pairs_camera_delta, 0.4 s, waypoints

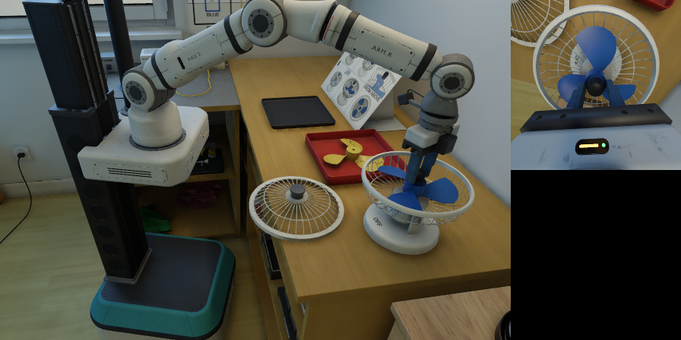R 360 8 795, -2 82 58, 85 -29 44, 39. Base. Camera 630, 2 -81 -58

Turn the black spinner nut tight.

position x=+0 y=+1 z=+0 rotation rx=+0.0 ry=-0.2 rz=-0.1 grip=-13 | base forward=+0 left=+0 turn_left=+0.0
